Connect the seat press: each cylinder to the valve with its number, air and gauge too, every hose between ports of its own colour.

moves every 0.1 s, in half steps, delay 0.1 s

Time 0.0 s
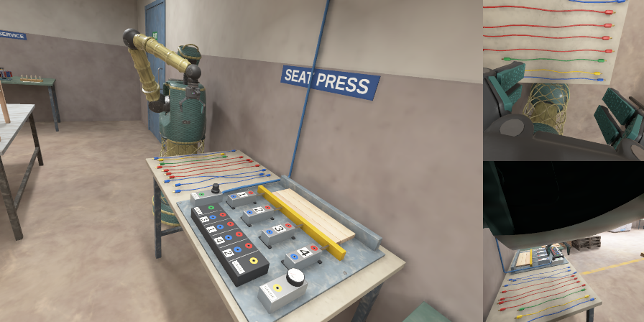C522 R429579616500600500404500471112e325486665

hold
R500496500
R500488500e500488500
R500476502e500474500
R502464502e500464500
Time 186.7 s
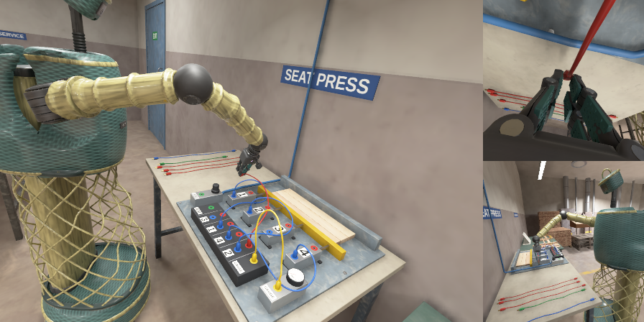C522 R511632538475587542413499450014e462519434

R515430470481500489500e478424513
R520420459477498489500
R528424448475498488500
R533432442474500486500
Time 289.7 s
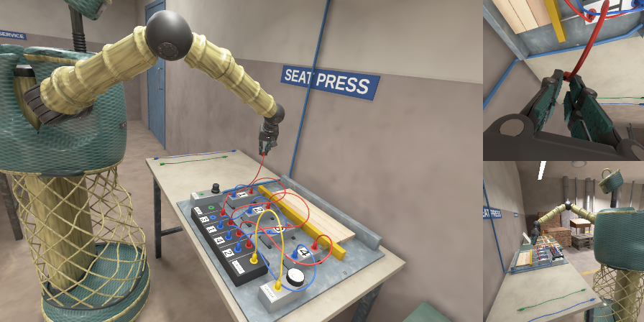C522 R534592516499586551400499500014e447490423

R539464403465498501500
R539464401468498499500
R537464402468498499500
R537464402467498501500e496482530
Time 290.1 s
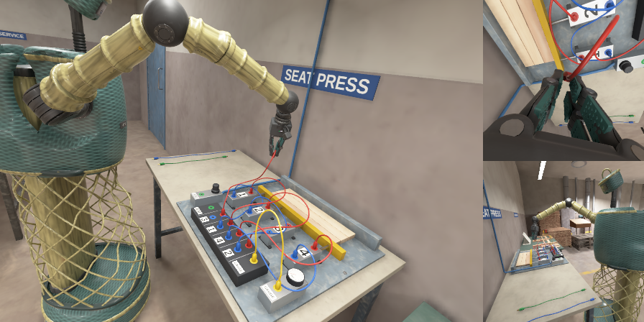C522 R543584493499596529400499500014e444482428

R539466403468498499500e500490528
R539474401468498499500e504496527
R539482399468498499500e509504524
R539498401470498500500
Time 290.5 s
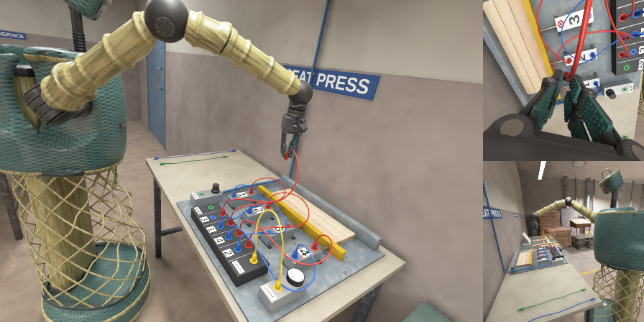C522 R551577471499600506400499499014e443479433

R536518404472498500500
R533544414472498500500
R529566427474498500500
R520588446476498500500e531548521
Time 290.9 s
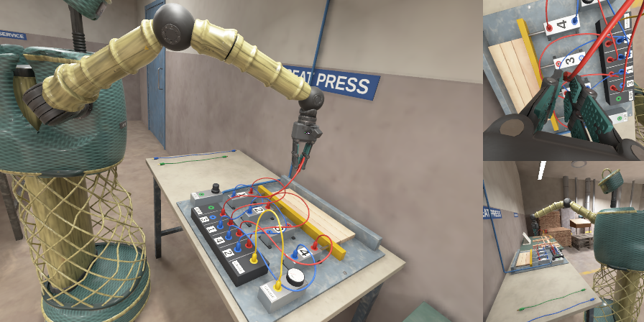C522 R559582451499599486400498498014e447484437

R513600464478498499500e533550523
R507608477484498498500e531550523
R503610490490500499500e530554519
R501614496494500499500e530560515
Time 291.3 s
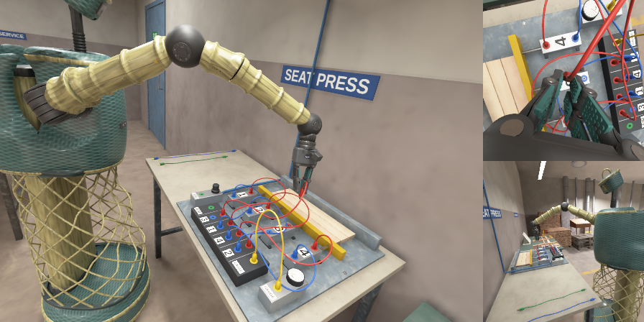C522 R562604443499596473400499498014e454494442

R500610502e529560510
R500594502e521552505
R500570500e518542505
R498538500e508522501
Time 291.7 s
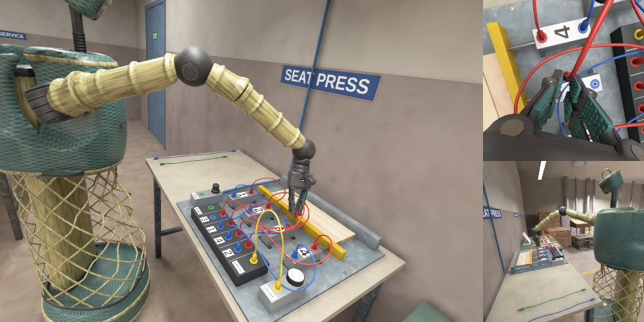C522 R562626442499596471400498498014e460507444

R498514502
hold
hold
hold
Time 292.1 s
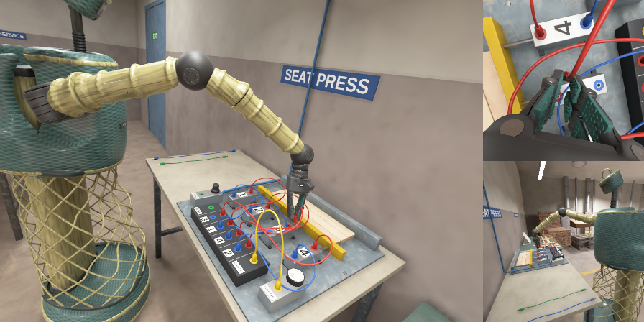C522 R562630443500596471400499498014e461510445

hold
hold
R498496500
hold
hold
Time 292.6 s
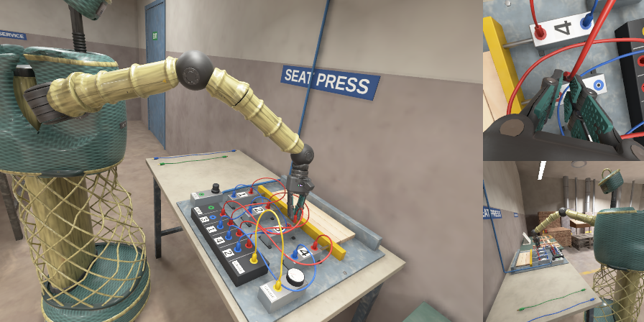C522 R562629443500596471400499498014e461510444

R500500500
hold
R499502506
R500508516
R498516528
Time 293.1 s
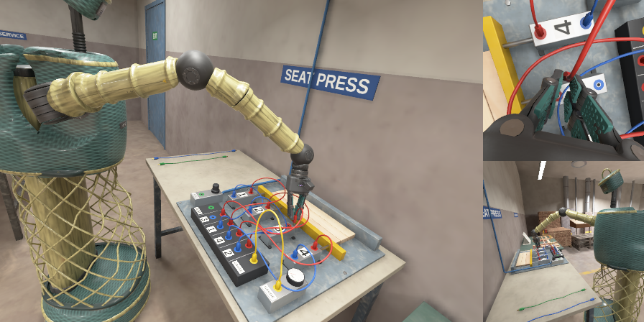C522 R562630443500596471400499498014e461510445

R498520538
R500524544
R500526542
R499526532
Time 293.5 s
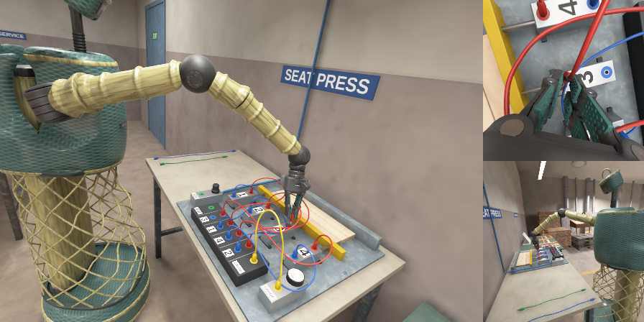C522 R562635452499596471400499498014e462513450

R499524518
R499522508
R498520502e504514499
R498516500e505512497
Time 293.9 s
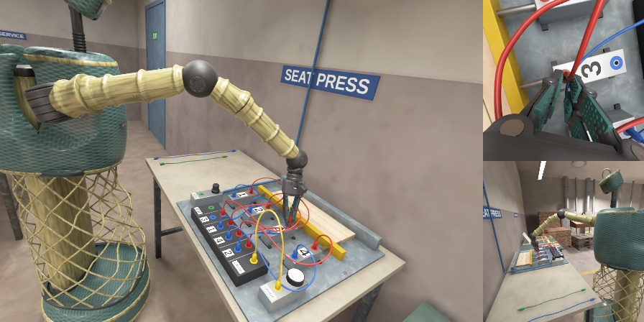C522 R562640455500596471400499498014e464516453

R500510500e504510499
R500508500e502508498
hold
hold
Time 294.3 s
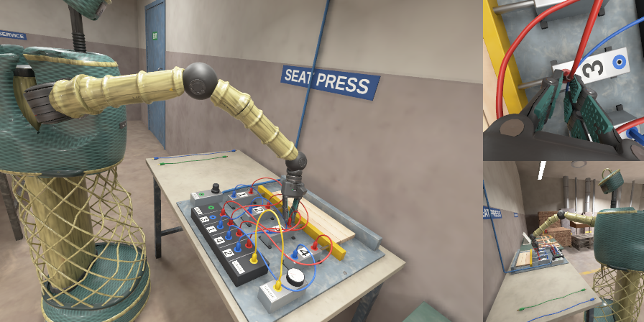C522 R561642455500596470400499498014e464518453

hold
hold
R500512500
R500522500
R498528500
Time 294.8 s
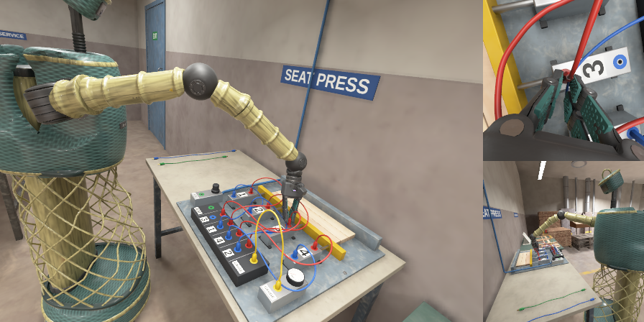C522 R561642455500596471400499498014e464519453

R498534498
R498540498502498502500
R498540498
R498542498
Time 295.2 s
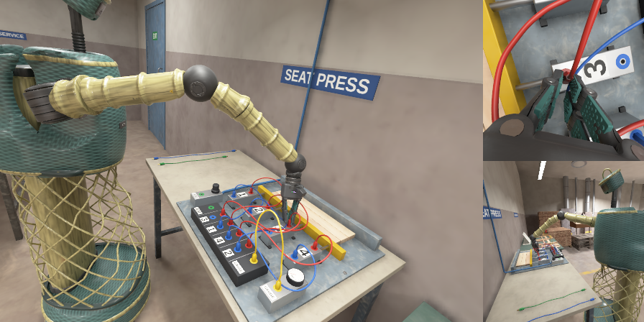C522 R561644455500595470400499497014e465521454

R498540498
R498530498
R498516498
R500504498
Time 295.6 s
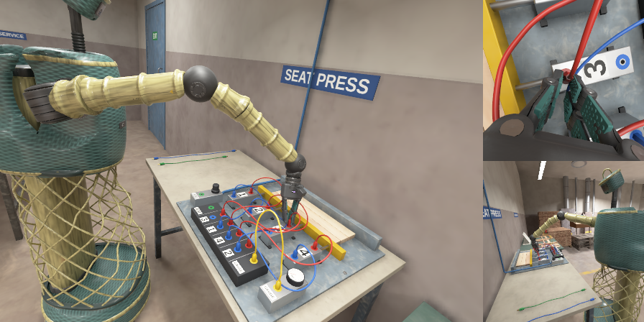C522 R561644455500595469400499497014e465521455

R500494500
R500490500
hold
hold
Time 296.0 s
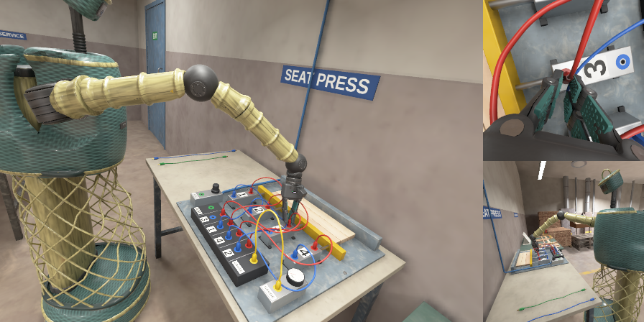C522 R561644455499596471400498497014e464519453

hold
hold
R500500500
R498510500e504510499
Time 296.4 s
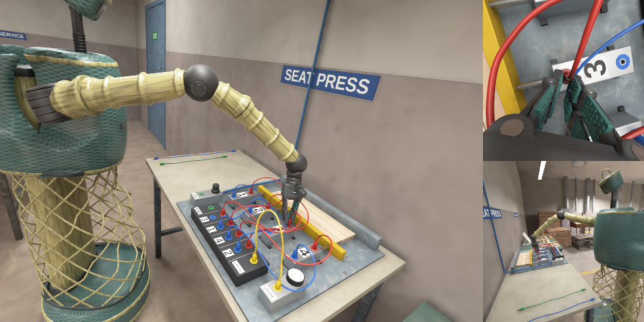C522 R561644455499596472400498497014e464519453

R498522500
R498532498
R496544497500500500500
R497552495
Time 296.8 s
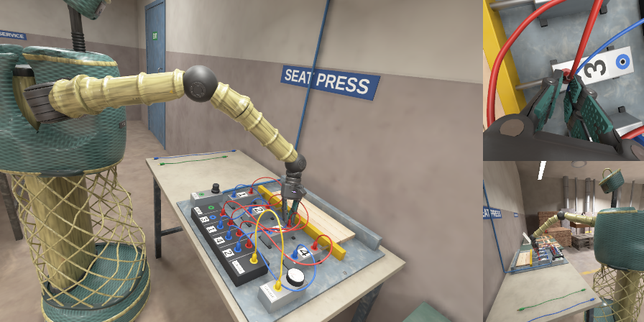C522 R561644455500595470400499497014e465521454

R497554495
R497552495
R498536498
R498520498
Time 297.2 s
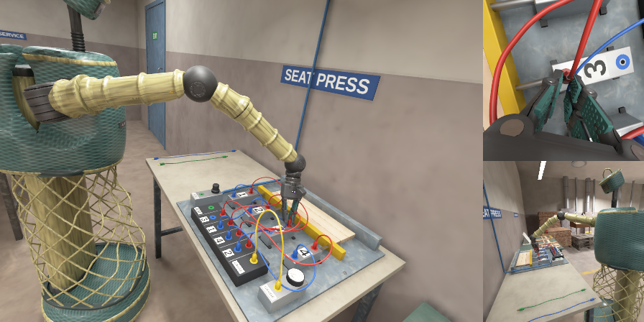C522 R561644455500595469400499497014e465521455

R500506498
R500494500
R500490500
hold
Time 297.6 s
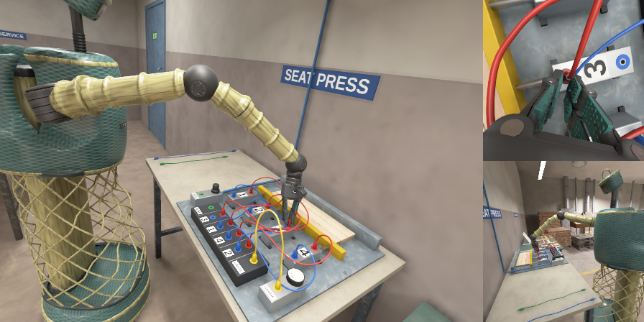C522 R561644455499596471400498497014e465520453

hold
R500498500
R500504500
R500508500
R500510500
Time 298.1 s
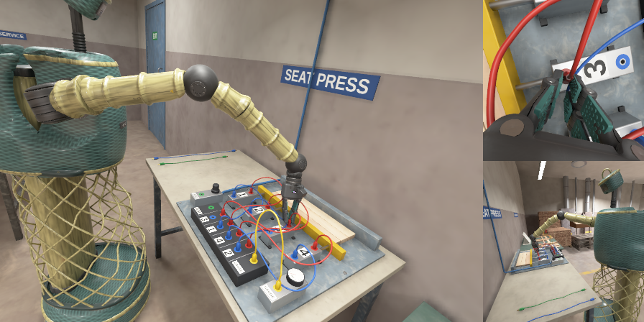C522 R561644455499596471400498497014e465520453

R500506500
R500502500500500500510
R500502500500500500507
hold
